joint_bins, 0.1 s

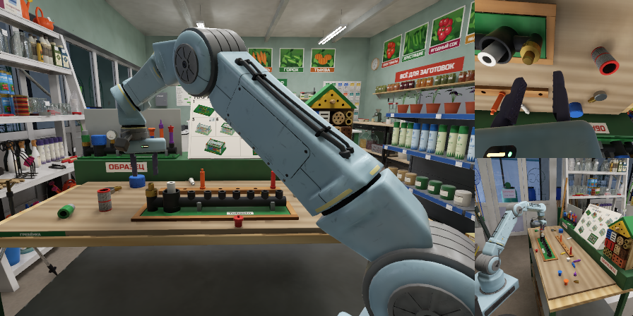R joints -9 44 -14 61 -17 91 -1, 689 30 129, -1 0 -100, 49 87 -1, 40. Torso joints 449. Base. Camera 42 324 288, 67 -72 -18, -73 -69 0

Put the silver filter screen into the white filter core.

129 132 134 120 122 132 105 142 128 128 128 128
